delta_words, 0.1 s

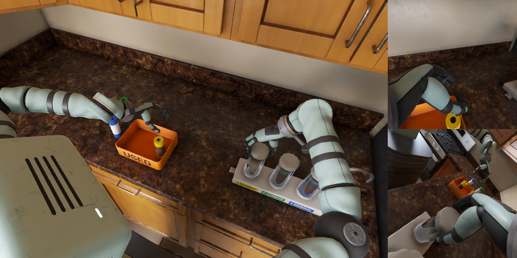R 214 601 412, 0 100 -1, -98 0 20, 54, tips 12 5 105, 18 71 105, 3 72 106. L -107 586 516, 64 74 -22, -32 0 -95, 52, tips 12 -7 104, 18 -72 105, 3 -71 105. Base. Camera 777, 1 77 64, 100 -1 0

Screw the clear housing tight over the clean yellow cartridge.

R down 1 cw 13 close 16t502513500i500492499m500497499 L right 0 open 1t500501500i500499500m500499500 B500500500
